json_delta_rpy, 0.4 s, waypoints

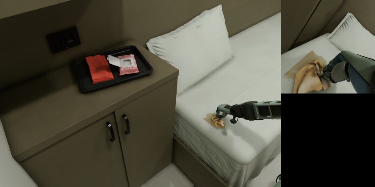R 235 -738 535, 15 -15 -98, 69 -69 21, 0, tips 12 33 105, 20 39 105, 5 41 107, -9 36 47, -18 35 43. Camera 506 140 1481, 15 -73 -67, -99 -15 -5

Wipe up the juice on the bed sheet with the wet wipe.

{"arm": {"position": {"x": -9.8, "y": 21.7, "z": -1.1}, "rotation": {"roll": 0.1, "pitch": 0.0, "yaw": 0.0}, "thumb": {"thumb_x": 5.6, "thumb_y": 32.7, "thumb_z": -18.5}, "index": {"index_x": -5.4, "index_y": -14.1, "index_z": -7.1}, "middle": {"middle_x": -2.3, "middle_y": -18.0, "middle_z": -11.6}, "ring": {"ring_x": -0.5, "ring_y": -0.5, "ring_z": -0.4}, "little": {"little_x": 0.6, "little_y": -0.8, "little_z": -0.2}}}
